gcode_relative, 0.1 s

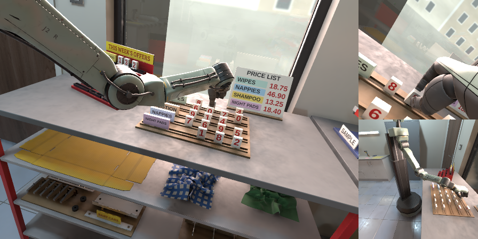R 854 98 906, 26 21 -94, 72 60 34, 0, tips 20 41 149, 22 69 150, 8 53 85, -13 48 76. Base. Camera 173 -541 1269, 55 70 -46, 82 -56 14

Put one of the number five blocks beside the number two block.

G91 G1 X-3.2 Y-0.5 Z17.4 A0.0 B0.1 C-0.5 S0.0
M100 (middle) 0.0 0.0 -1.2
M100 (ring) 0.0 -0.4 -0.9
